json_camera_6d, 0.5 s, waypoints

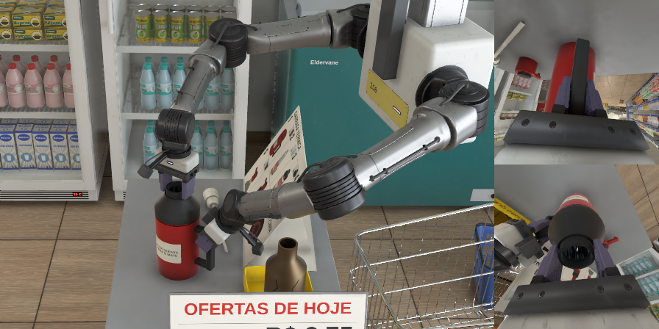R -170 56 1791, -4 84 54, -86 -30 41, 52. L -99 189 1825, -51 52 68, -51 45 -73, 22. Base. Camera 1281, 4 -84 -54
{"right": {"position": [-0.170, 0.056, 1.791], "rotation": [-0.504, 0.455, -0.734, -0.863, -0.302, 0.406], "gripper": 0.052}, "left": {"position": [-0.099, 0.189, 1.825], "rotation": [0.693, 0.720, -0.034, -0.508, 0.454, -0.732], "gripper": 0.022}, "base": [0.000, 0.000, 0.000]}

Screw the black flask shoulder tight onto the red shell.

{"right": {"position": [-0.170, 0.056, 1.791], "rotation": [-0.974, 0.093, -0.207, -0.224, -0.538, 0.813], "gripper": 0.043}, "left": {"position": [-0.099, 0.189, 1.825], "rotation": [0.693, 0.720, -0.034, -0.507, 0.454, -0.733], "gripper": 0.000}, "base": [0.000, 0.000, 0.000]}
